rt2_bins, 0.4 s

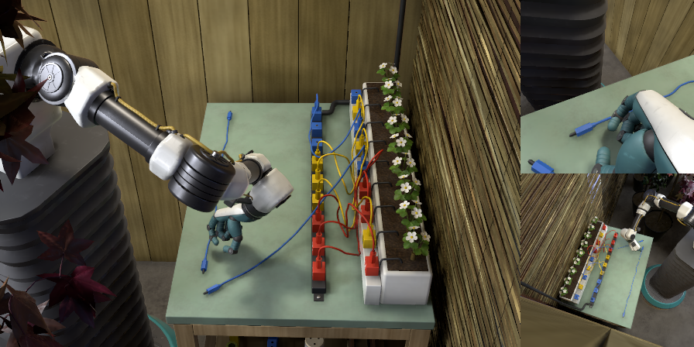R 141 -407 45, -48 3 -88, 33 93 -15, 12, tips 18 28 107, 17 66 108, 7 43 74, -10 40 66, -21 39 60. Base. Camera -771 -1082 1242, 65 40 -65, 49 -87 -4

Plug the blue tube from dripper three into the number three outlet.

0 117 121 125 136 133 123 221 128 128 128 128 128 128 128 128 128 128 128 128 128 128 128 128 128 128
